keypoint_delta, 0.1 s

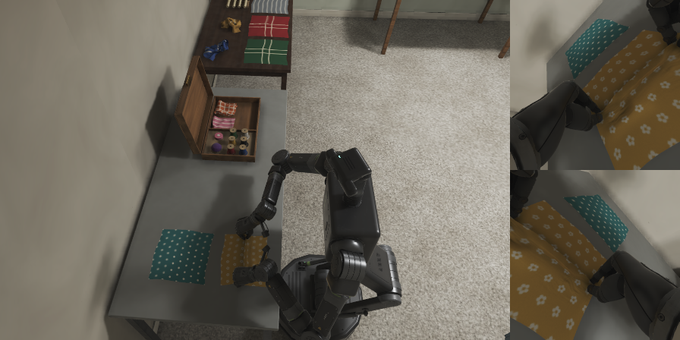R -74 1521 798, 0 100 0, -99 0 -13, 0, tips 14 36 125, 17 50 125, 6 45 63, -10 43 56, -22 42 51. L -76 1521 591, 0 100 0, 98 0 -20, 0, tips 15 -38 125, 17 -51 126, 6 -45 63, -10 -42 56, -22 -41 51. Base. Camera 2336, -1 78 62, 100 2 0

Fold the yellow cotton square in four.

R500504501500500500500500500t504530487i506471484m500500501r499500500l500500500 L500504500501501499501501500t503470486i506529484m500500500r500498499l500500500 B500500500
